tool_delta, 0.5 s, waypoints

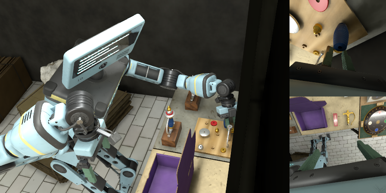R -226 698 541, 0 100 0, -23 0 -97, 110. L 275 1136 1006, 9 89 -44, 98 0 21, 26. Base. Camera 1187, -9 65 75, 99 13 0

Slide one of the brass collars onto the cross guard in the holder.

R500500500 L522484413513500526490 B500500500
